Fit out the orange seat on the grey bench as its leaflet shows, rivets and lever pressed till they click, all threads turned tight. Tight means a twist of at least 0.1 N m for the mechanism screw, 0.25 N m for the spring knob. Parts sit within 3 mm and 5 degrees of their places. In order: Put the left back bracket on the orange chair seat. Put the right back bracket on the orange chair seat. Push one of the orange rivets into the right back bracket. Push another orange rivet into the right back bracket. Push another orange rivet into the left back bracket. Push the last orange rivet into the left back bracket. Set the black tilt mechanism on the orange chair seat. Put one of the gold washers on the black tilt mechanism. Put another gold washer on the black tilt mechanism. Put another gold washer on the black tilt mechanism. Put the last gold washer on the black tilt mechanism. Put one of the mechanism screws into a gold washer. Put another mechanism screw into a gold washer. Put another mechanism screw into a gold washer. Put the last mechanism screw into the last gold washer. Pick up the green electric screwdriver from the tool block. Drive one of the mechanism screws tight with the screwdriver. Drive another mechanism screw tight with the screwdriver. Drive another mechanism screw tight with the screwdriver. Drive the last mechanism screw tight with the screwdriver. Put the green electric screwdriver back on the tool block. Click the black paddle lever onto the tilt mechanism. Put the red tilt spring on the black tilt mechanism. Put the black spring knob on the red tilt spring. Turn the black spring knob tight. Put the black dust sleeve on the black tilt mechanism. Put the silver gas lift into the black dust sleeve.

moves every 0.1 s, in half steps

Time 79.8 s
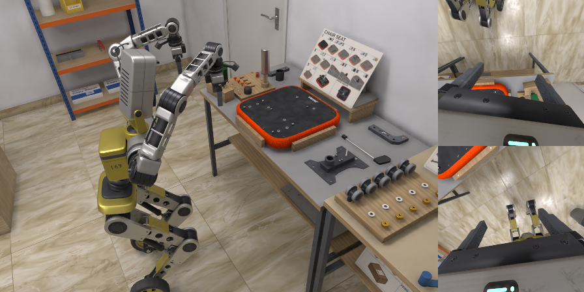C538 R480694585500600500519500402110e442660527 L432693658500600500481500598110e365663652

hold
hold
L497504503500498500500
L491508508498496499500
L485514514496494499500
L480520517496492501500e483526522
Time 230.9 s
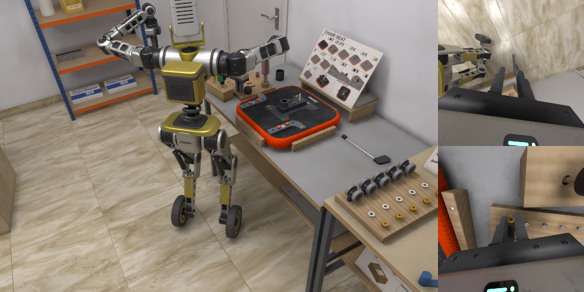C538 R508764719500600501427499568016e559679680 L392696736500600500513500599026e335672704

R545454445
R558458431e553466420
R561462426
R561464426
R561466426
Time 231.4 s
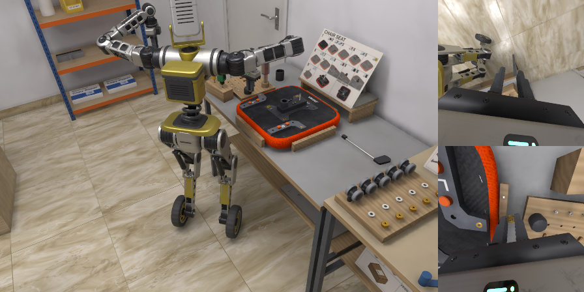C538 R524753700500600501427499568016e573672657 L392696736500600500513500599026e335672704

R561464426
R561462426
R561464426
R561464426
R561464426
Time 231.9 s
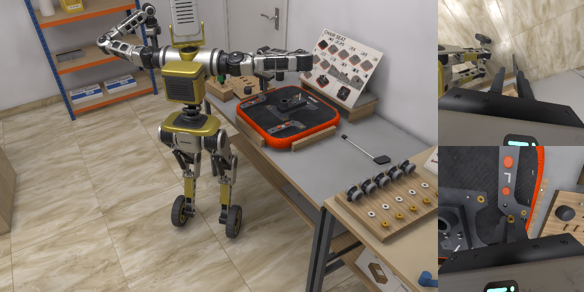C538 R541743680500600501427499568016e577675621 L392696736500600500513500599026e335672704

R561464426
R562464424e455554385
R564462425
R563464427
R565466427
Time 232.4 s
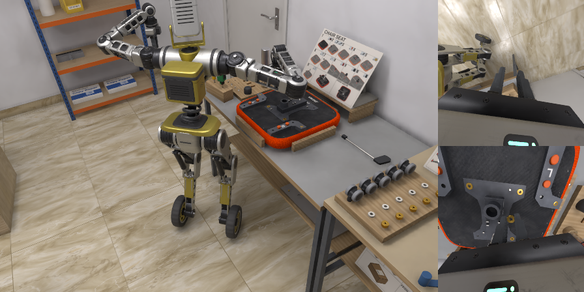C538 R558733660500600502427499568016e565689590 L392696736500600500513500599026e335672704

R573480436e456498443
R584498449e470480460
R592520471
R595536490498500499500
R594546500
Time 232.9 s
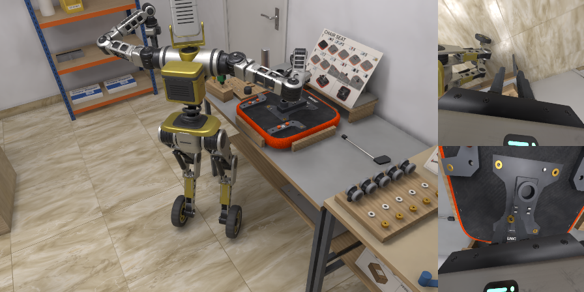C538 R581736651499600500427499568016e559687582 L392696736500600500513500599026e335672704

R593548504e522498525
R591548504
R585548502
R560544501
R535538502
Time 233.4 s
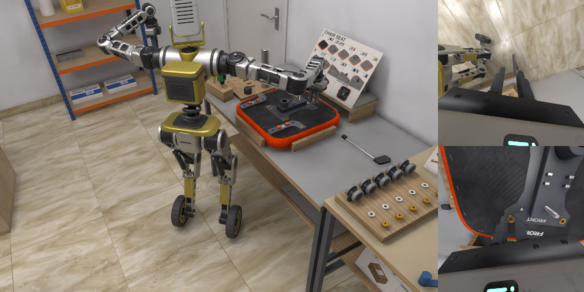C538 R601749651499600500427500568016e565685589 L392696736500600500513500599026e335672704

R516522503
hold
hold
R500500500
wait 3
R501512502
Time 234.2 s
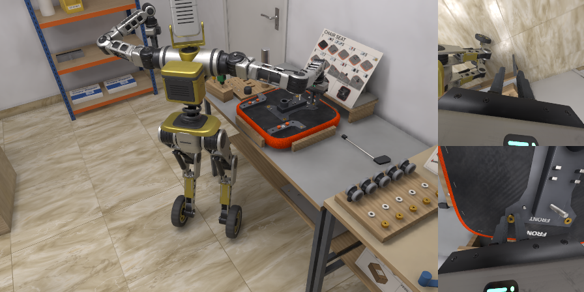C538 R603751652500600500427500568016e566684591 L392696736500600500513500599026e335672704

R503522503
R503526503
R503522505501498498500
R501518502
R500514500
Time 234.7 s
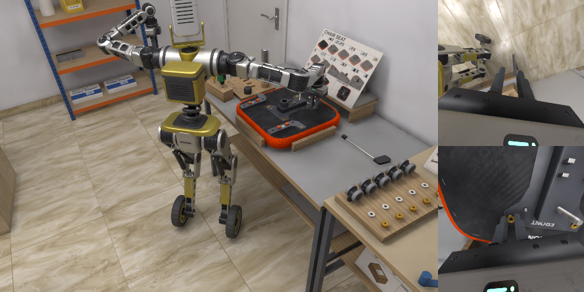C538 R603757652501600500426500567016e567683593 L392696736500600500513500599026e335672704

hold
hold
hold
R500500500500500500510
hold
hold
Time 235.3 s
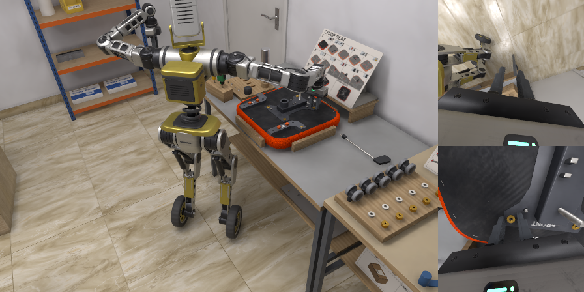C538 R603758652501600500426500567026e567683593 L392696736500600500513500599026e335672704

hold
R500490500
R496470499e493508490
R482452491e483512474
R458440479e471510458
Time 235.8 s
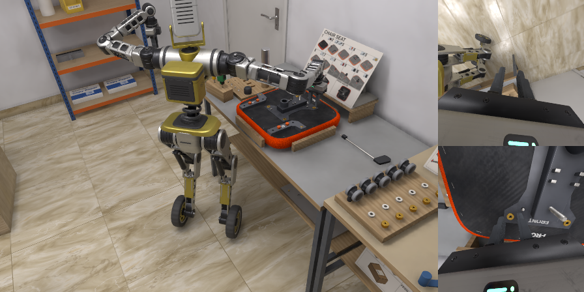C538 R600750651501600500426500567026e565685590 L392696736500600500513500599026e335672704

R440436470e461512449
R432434468e458510450
R428440477e464510460
R419448491e474506474
R418462518e495504496
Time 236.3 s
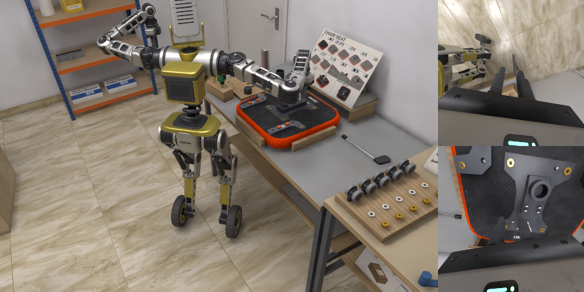C538 R583735645501600500426501567026e555687578 L392696736500600500513500599026e335672705

R422480546
R425494565
R425500572
R427500572
R427500570
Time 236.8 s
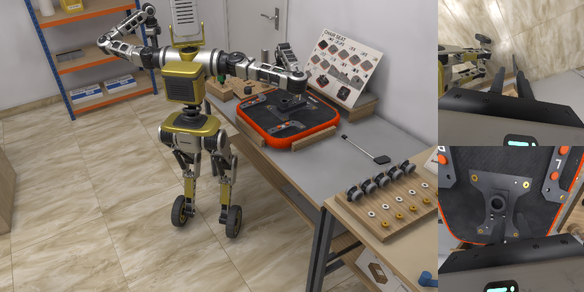C538 R560732663501600500426501567026e565683590 L392696736500600500513500599026e335672704

R427500570
R429500571
R431500572
R431504573
R434508576e520472616
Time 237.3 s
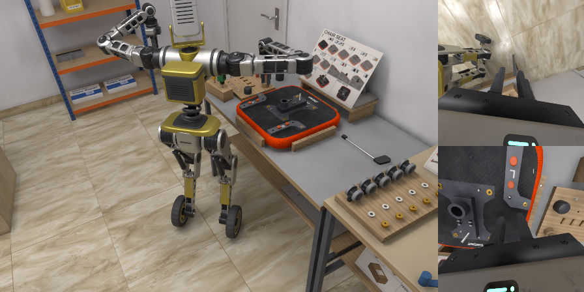C538 R540733683501600500426501567026e577676618 L392696736500600500513500599026e335672704

R440516578e509472617
R445522580e496480620
R449528581e488490613
R451530583502500501497e479494608
R452532584502500501497
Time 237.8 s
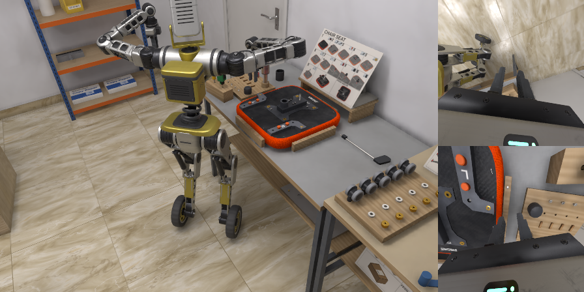C538 R527739703500600499426501567026e575671651 L392696736500600500513500599026e335672704

R454530585
R454530585
R452530584502500501497
R452532584
R454532585
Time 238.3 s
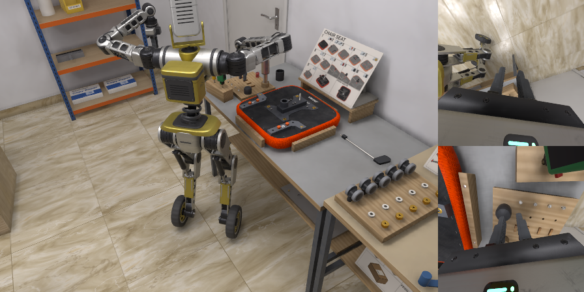C538 R513748726500600499426500567023e562675676 L392696736500600500513500599026e335672704

R454530585
R454530585
R457530583e428522560
R457532583e421524556
R457530583e415524550
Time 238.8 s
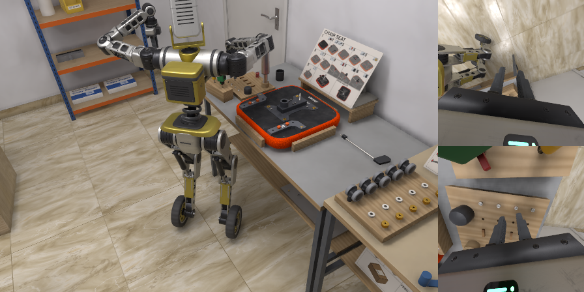C538 R498757751500600499426500567023e542682694 L392696736500600500513500599026e335673705

R460526572e420526539
R471520556
R485512537
hold
hold
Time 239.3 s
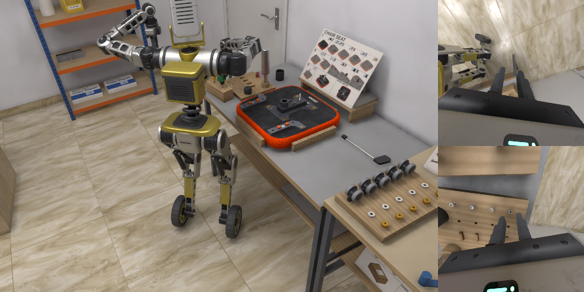C538 R492761761500600500426500567023e527687701 L392696736500600500513500599026e335672705

R504500501
hold
hold
hold
R502500501
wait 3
R497518497500500500497
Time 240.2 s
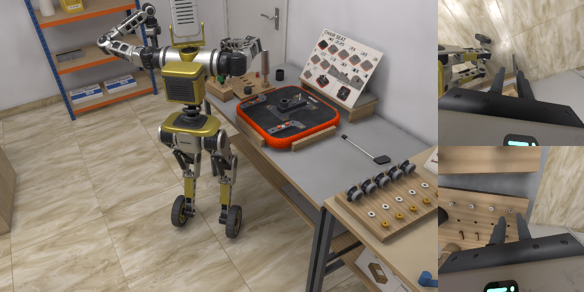C538 R492761761500600500426500567023e527687701 L392696736500600500513500599026e335672705

R493536494
R493538494
R499528498
R500516500
hold
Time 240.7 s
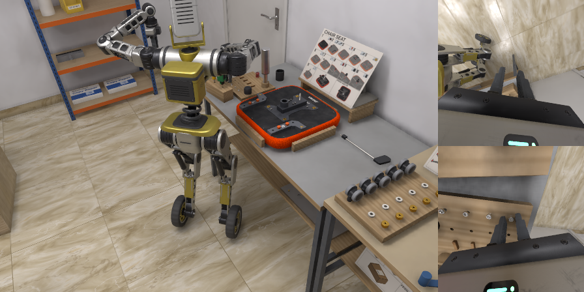C538 R491769760500600500426500567020e525691700 L392696736500600500513500599026e335672705

R498500499500500500497
R498500499500500500497
R500500500
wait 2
R500498500500500500483
hold
